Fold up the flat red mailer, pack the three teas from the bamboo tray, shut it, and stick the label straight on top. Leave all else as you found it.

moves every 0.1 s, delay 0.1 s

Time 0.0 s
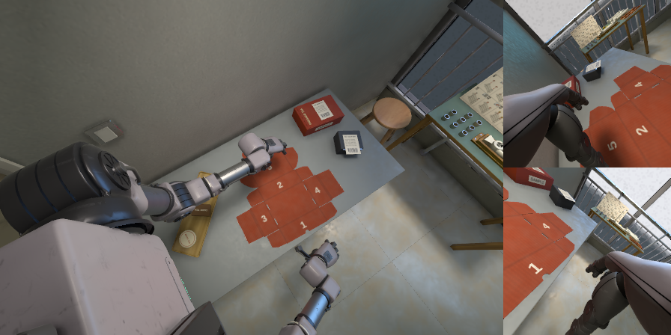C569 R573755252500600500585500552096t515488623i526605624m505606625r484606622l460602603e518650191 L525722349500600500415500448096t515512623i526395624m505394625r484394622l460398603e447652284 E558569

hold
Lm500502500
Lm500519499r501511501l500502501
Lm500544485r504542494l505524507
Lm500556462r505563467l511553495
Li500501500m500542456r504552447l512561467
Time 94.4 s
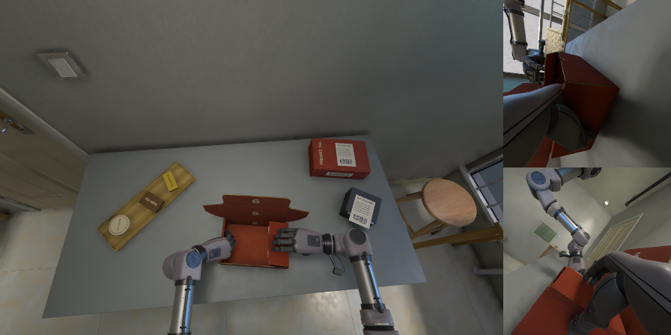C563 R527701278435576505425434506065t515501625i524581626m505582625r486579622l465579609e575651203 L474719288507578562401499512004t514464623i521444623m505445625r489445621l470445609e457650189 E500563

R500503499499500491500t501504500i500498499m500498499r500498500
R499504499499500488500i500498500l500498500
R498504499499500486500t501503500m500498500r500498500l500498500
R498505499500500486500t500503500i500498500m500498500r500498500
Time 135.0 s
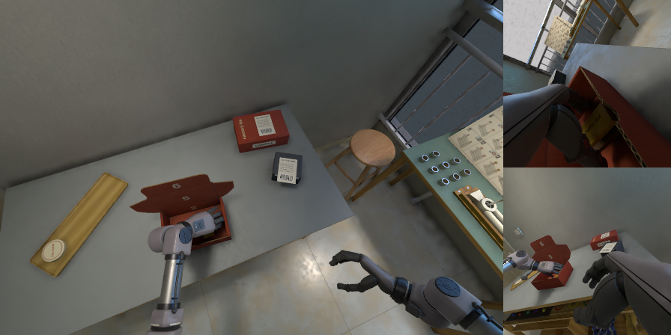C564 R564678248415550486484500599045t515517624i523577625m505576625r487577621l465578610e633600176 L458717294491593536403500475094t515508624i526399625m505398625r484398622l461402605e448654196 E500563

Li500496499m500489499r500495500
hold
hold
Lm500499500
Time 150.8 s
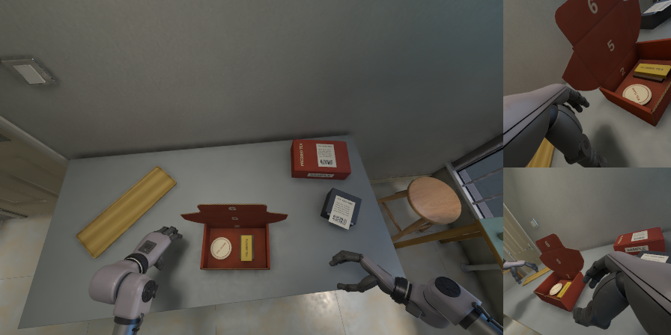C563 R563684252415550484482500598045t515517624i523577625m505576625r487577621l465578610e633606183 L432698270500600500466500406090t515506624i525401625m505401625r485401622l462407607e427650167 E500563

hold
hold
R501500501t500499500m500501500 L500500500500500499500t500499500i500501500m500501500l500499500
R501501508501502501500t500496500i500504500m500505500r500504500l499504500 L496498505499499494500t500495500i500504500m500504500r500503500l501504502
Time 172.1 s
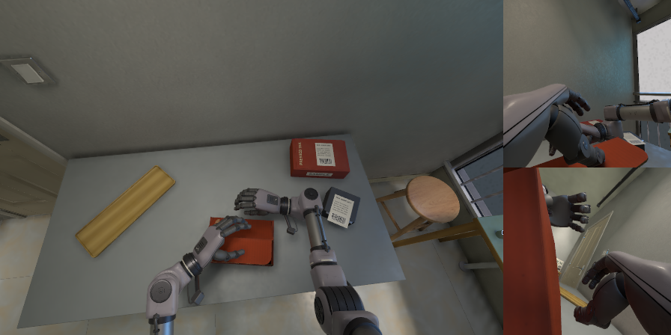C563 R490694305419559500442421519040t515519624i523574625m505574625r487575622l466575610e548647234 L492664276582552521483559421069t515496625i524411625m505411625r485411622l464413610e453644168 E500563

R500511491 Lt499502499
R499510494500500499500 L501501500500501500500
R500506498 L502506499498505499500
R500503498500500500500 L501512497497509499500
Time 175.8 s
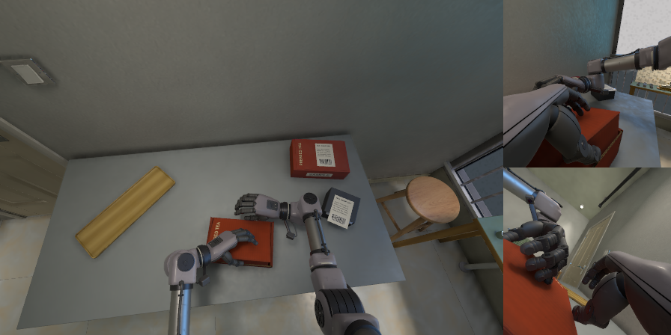C563 R493697306420560499441421517040t519519624i523574625m505574625r487575622l466575610e552648236 L498695272567572482451524416064t510490624i524411625m505411625r485407621l463409608e462648184 E500563

Rt503488501 L500511492498501502500t500498500r500505500
Rt502488501 L500509493494501501500t501498500
Rt500488501 L500507495491500500500t502499500r501506500l501503501
L500506495490500500500t503499500r501506501
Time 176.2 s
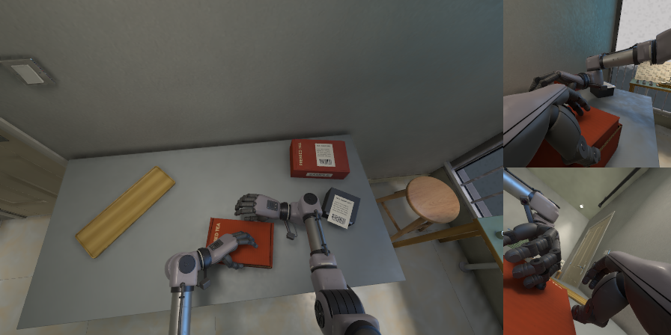C563 R493697306420560499441421518040t519519625i523574625m505574625r487575622l466575610e552648236 L498697271566572479451520415065t510491624i524411625m505411625r485410621l463408608e462648184 E500563

Rt499488500 L500504496492500500500t504500500r500503501
Rt498489500 L500505495494500501500t503503500l501504501
Rt498491500 L500506494t502504500
Rt499494500 Lt501504500r500501500
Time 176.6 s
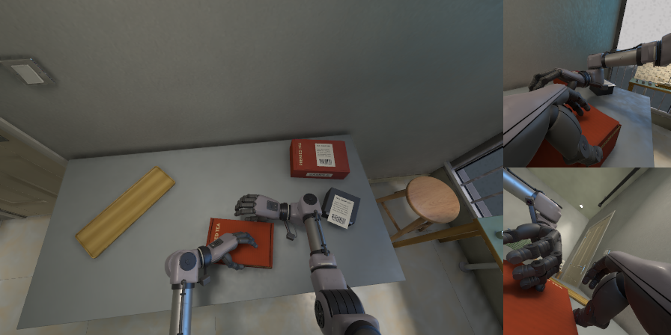C563 R493698306420560499441421518046t516513625i523574625m505574625r487575622l466575610e552648236 L498697271566571476450517415067t514493624i524411625m505411625r486412622l463409608e463648185 E500563

Rt499496500 Lt501503500
Rt500498500 Ll501504501
Rt500500499 L500505494496500500500
Rt501501499 L498498494499500500500
Rt501502499 L494491491503500500500
Rt500505500 L487492483507500500500r500499500
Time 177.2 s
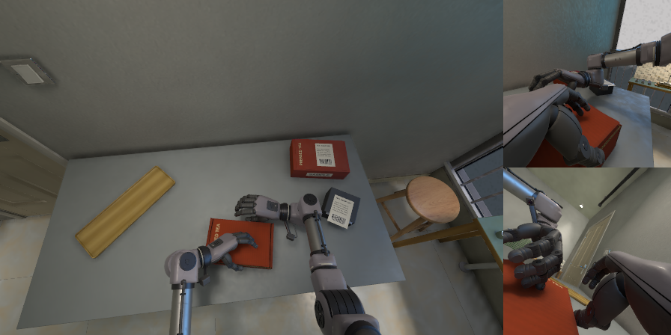C563 R490698302420560500441421519045t515514624i523574625m505574625r487575622l466575610e548648232 L493695266565572476448519416069t515495624i524411625m505411625r486412622l464415610e456648181 E500563

Rt500505500 L482499476509500500500l499496499
L482504475506501500500
Rt500502500 L487505479r500499500l499495499
L494506489498500500500
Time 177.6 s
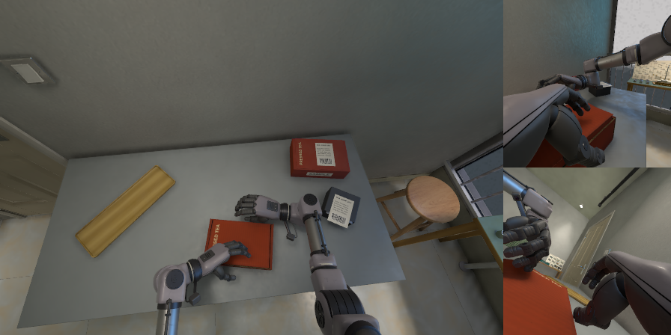C563 R490698302420560500442421519041t515518624i523574625m505574625r487575622l466575610e548648233 L486696258565574482448526419069t515496624i524411625m505411625r485411622l463412610e447645171 E500563

L498506495495500500500
L500506499495500500500
L500506499495500500500l500499500
L500508498l500499500
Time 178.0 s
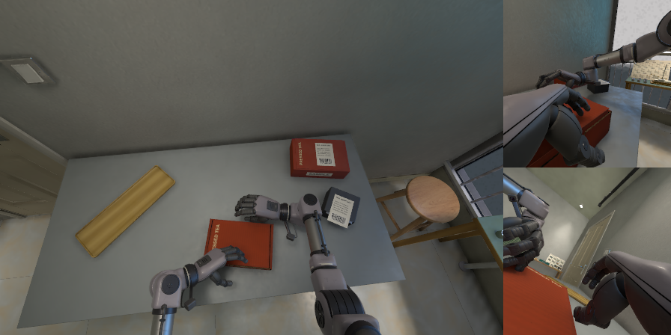C563 R490698303420560500441421519040t515519624i523574625m505574625r487575622l466575610e548648233 L485697256565573479448523418069t515496624i524411625m505411625r485411622l463412609e446645171 E500563

L500510498496500501500l500499500
hold
L500509499495500500500r500501500
L500509499
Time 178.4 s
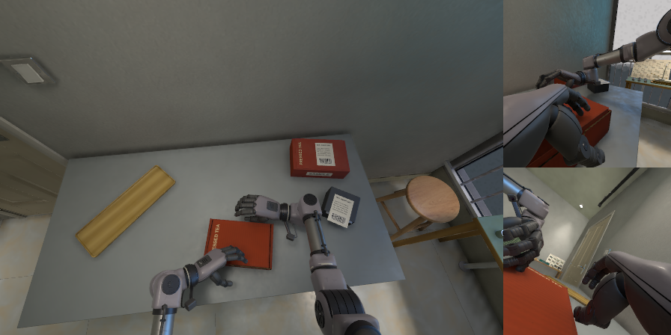C564 R493698305420560499441421518040t515519624i523574625m505574625r487575622l466575610e552648236 L489697259565574481449523417070t515496624i524411625m505411625r485409622l463410609e452645172 E500563

Lr500502500
L500508499
R500497499500501500500 L500502499l500502501
R500494498 L500495500r500503500
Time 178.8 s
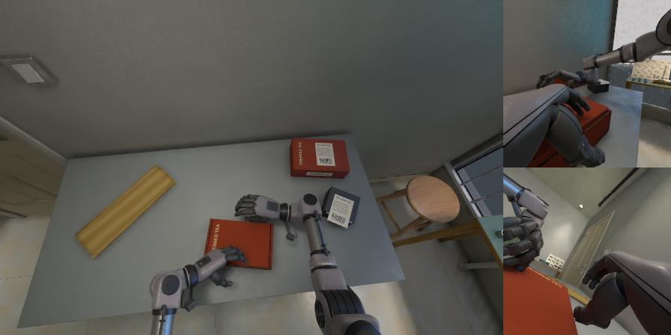C563 R490698303420560501441421520040t515519624i523574625m505574625r487575622l466575610e548648232 L485697256565574479448523418070t515496624i524411625m505411625r485409621l463409608e446645170 E500563

R499494496500502500500 L502492502497500500500
R499496496500502500500 L505493507502500500500r500501500
R500501497 L509499512507501499500r500499500l500499500
R501504498 L512506516510501499500
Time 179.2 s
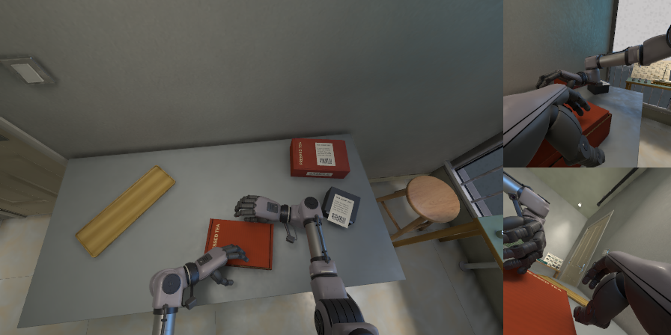C563 R490696301420560502442421521040t515519624i523574625m505574625r487575622l466575610e547649228 L487695259565574481447526419070t515496624i524411625m505411625r486412621l463412609e449646172 E500563

R500505499 L511508517510500499500
R500505498 L509508515508500499500
L505505513505500499500
Rt499496501 L502503512
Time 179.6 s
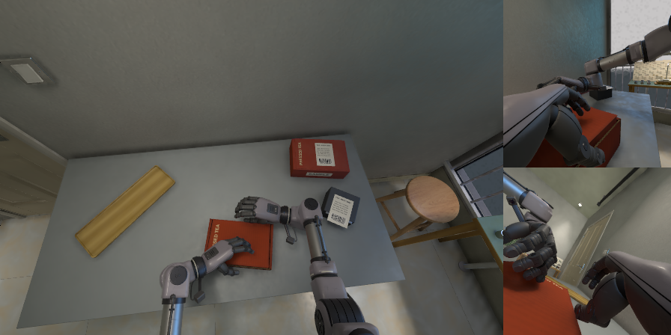C563 R490697301420560502442421521036t516523624i523574625m505574625r487575622l466575610e547649228 L491698265566575490447536423070t515496624i524411625m505411625r485411621l463411609e451647177 E500563

Rt499495501 L501502511
Rt499494501 L500501509
Rt498493501 L500496508495500501500
Rt499492501 L500491507490500502500t498497500
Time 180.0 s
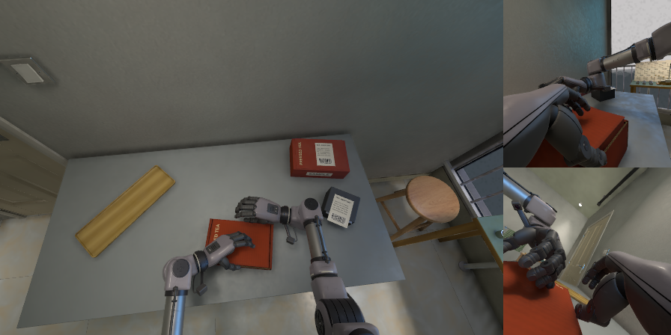C563 R490697301420560502442421521036t515523624i523574625m505574625r487575622l466575610e547649228 L491698269566575488447533422073t517499624i524411625m505411625r485411621l463411609e452648181 E500563

Rt499491501 L500486508487500501500
R499503499t500490501 L500485508485500501500t497495501
L500485509485500502500t497494501
Rt500489501 L500485509485500502500
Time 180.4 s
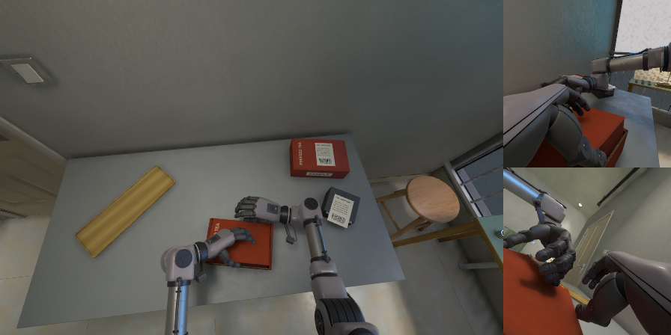C563 R490697301420560502442421521036t514523624i523574625m505574625r487575622l466575610e547649228 L492692271564572473447515416073t516499624i524411625m505411625r485411621l463411609e456649187 E500563

Rt500488501 L500486510484500501500t497493500
Rt501488501 L500487511484500501500
Rt501487501 L501487512484501501500t498493500
Rt501486500 L501488512484501501500
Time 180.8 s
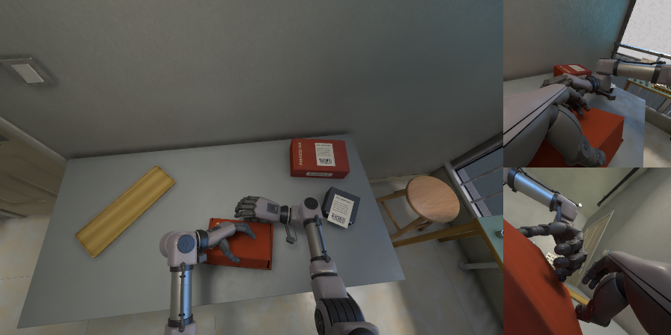C563 R490697301420560503442421520037t514523624i523574625m505574625r487575622l466575610e547649228 L492686275563565457447495415073t516499624i524411625m505411625r485411621l463411609e458651196 E500563

L500488513485500501500t497491500
Rt502485500 L500488511485500501500t496490500
Rt502486501 L500488508486500500500
Rt502485501 L500488505489501500500t496490500
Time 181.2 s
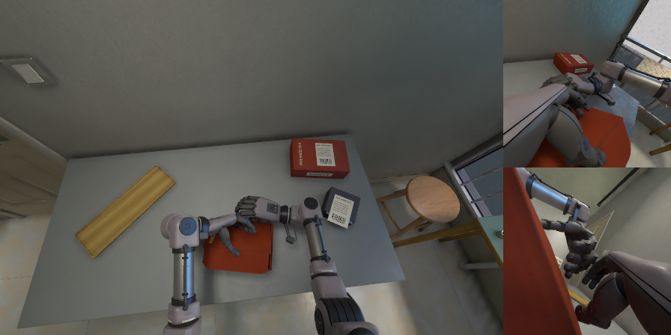C563 R490697301420560503442421520038t515521623i523574625m505574625r487575622l466575610e547649228 L492681279562554444447476418071t515497624i524411625m505411625r485411621l463411609e458651206 E500563

L500492502493501500500
hold
Rt501485501
Lt499495500
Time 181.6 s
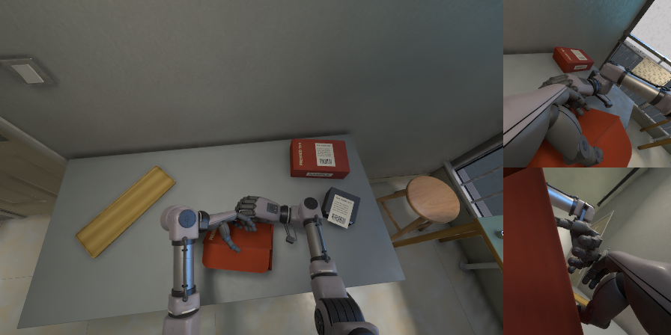C563 R490697301420560503442421520039t516521624i523574625m505574625r487575622l466575610e547649228 L492678279562551440447471421067t514493624i524411625m505411625r485411621l463411609e458651208 E500563

Rt500484501 L499500499t499497500i500499500m500499500r500499500l500499500
R501502497 L496495496t500501500i500496500m500496500r500496500l499496499
R500500499t500484501 L491488493t500506501i501492500m500492500r499492500l499494498
R500498500t499485501 L485483491501500501500t501513500i501491500m500490500r499491500l498492497
R501497502 L480481489503500501500t502515499i501490499m500489500r499489500l498492496
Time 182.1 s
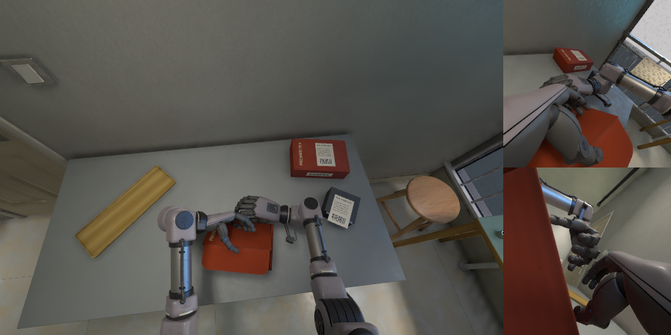C563 R489696302420560502442421521043t517516625i523574625m505574625r487575622l466575610e547649228 L488674277562552440447471420080t514499625i525403626m505403625r485403622l462405607e455652206 E500563

R501498501 L473480487507500501500t501513498i501492499m500490500l498493496
R501499501t498494500 L467480486510501502500i501494499r499494500
Rt499501500 L462481485512501504500t500504499r500497500l500498499
Rt499504500 L461482485513501504500r500498500l500501501
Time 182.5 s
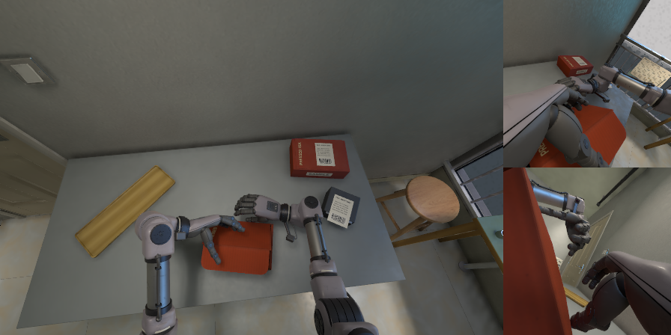C563 R490695302420560502442421521052t515507625i523574625m505574625r487575622l466575610e547649228 L477667272560560446447479418096t514511623i526395624m505394625r484395622l460399603e437652198 E500563

Rt500509500 L468485487511501503500
Rt500510499 L478489491508501501500l500499500
Rt501508499 L489495495
L496499498501500500500
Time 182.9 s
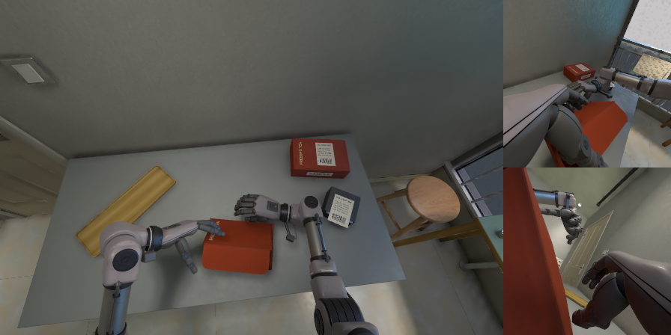C563 R490703302420560501442421520043t515516625i523574625m505574625r487575622l466575610e549656229 L466669267557569456448489415096t515512623i526394624m505394625r484394622l461399604e417654190 E500563

hold
Rt500501500
hold
hold
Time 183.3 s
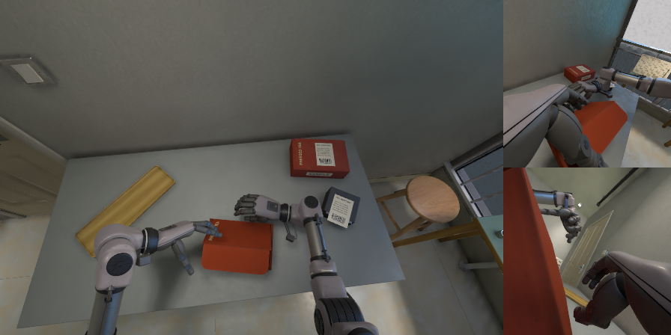C563 R490695302420560502442421521040t515519624i523574625m505574625r487575622l466575610e547649228 L465661268557569456447489416096t515512623i526394624m505394625r484394622l460399604e414647191 E500563

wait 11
L500500501
R499500501 L499500501 B499498502
R499500502500501500500 L498500502500501500500 B499496503
R499500502 L498500503 B498495505
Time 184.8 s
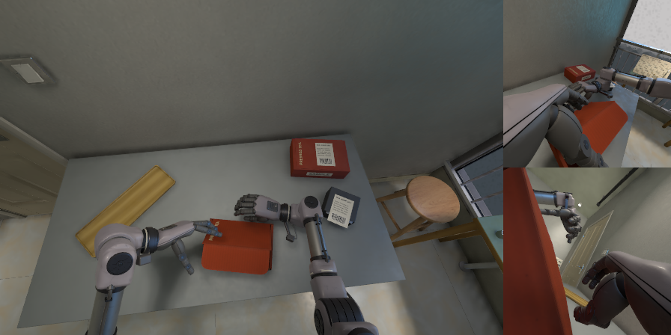C563 R489695302420560502442421521040t515519624i523574625m505574625r487575622l466575610e547649229 L465661268557569456447489416096t515512623i526394624m505394625r484394622l460399604e414647191 E500563

R499500502500501500500 L498500504500501500500 B498495506
R498500503500502500500 L497500504500501500500 B497494507
R498500503500502500500 L496500505500502500500 B497492507
R499500503500502500500 L496500506500502500500 B497491508
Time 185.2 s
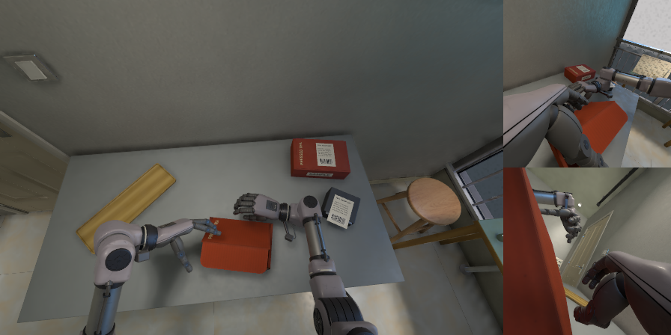C563 R489695303420560504442421522040t515519624i523574625m505574625r487575622l466575610e547649228 L463661269556569455446489417096t515512623i526394624m505394625r484394622l460399604e413647193 E500563

R499500505500502500500 L496500507500502500500 B496490510
R497500505500502500500 L495500507500502500500 B496489511
R497500505500502500500 L495500507500502500500 B496488512
R498500506500503500500 L495500509500503500500 B495487512
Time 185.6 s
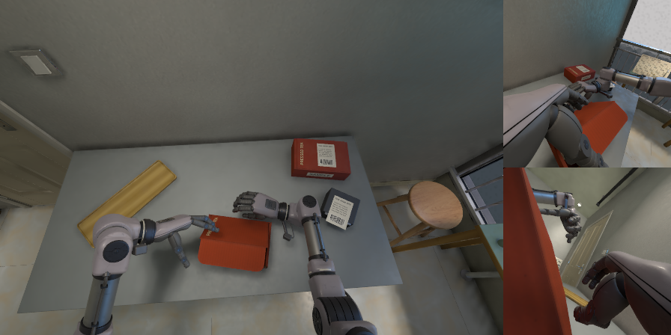C563 R488696305420560505443421523040t515519624i523574625m505574625r487575622l466575610e548649230 L462662272555569454444489418096t515512623i526394624m505394625r484394622l460399604e413647196 E500563

R497500507500503500500 L494500509500503500500 B495486513
R497500505500503500500 L494501509500503500500 B495486514
R496500506500503500500 L493500510500503500500 B494485515
R497499507500503500500 L494500511500503500500 B494485515
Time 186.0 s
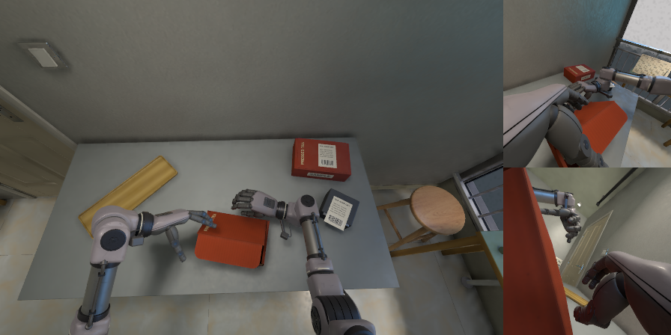C563 R489697309420560508444421525040t515519624i523574625m505574625r487575622l466575610e549650232 L461663277553569451441489420096t515512623i526394624m505394625r484394622l460399604e413648203 E500563

R497500507500503500500 L494500510500503500500 B494484515
R497500508500503500500 L494500511500503500500 B494484516
R498500507500503500500 L494500511500503500500 B494484516
R497500507500504500500 L494500511500503500500 B494483516
